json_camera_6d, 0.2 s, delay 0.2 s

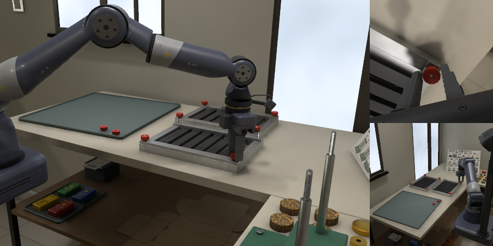R 135 82 1029, -1 95 30, 33 28 -90, 32. Base. Camera 445, 1 -95 -31
{"arm": {"position": [0.135, 0.082, 1.029], "rotation": [0.945, -0.084, 0.315, 0.326, 0.285, -0.901], "gripper": 0.032}, "base": [0.000, 0.000, 0.000]}

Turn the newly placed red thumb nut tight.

{"arm": {"position": [0.135, 0.082, 1.028], "rotation": [0.331, -0.284, 0.900, 0.944, 0.113, -0.312], "gripper": 0.032}, "base": [0.000, 0.000, 0.000]}
